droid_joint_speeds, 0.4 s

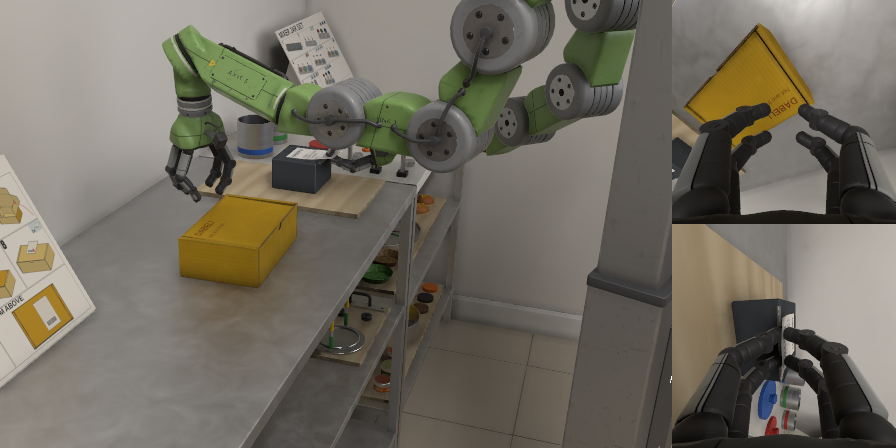R joints 26 11 34 32 99 -64 -76, 709 -274 96, 83 49 -26, 25 8 96, 0, tips 19 -7 147, 18 7 147, -18 7 146, -18 -9 147. L joints 7 22 56 29 56 -131 -63, 629 228 174, 5 -13 -99, 29 95 -11, 30, tips 19 23 146, 18 -23 146, -18 -23 146, -18 23 146. Torso joints 764. Base. Camera -418 1240 720, 55 -74 -39, -80 -60 3

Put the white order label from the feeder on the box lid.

[-0.05, -0.41, 0.51, 0.31, -0.29, -0.04, 0.52, 1.00, 0.000, 0.022, -0.012, 0.000, -0.029, -0.017, 0.000, -0.030, -0.015, 0.000, 0.033, -0.019, 0.00, -0.01, 0.02, 0.01, 0.00, -0.01, 0.00, 0.76, 0.000, 0.000, 0.000, 0.000, 0.000, 0.000, 0.000, 0.000, 0.000, 0.000, 0.000, 0.000, 0.000, 0.000, 0.000, 0.000]
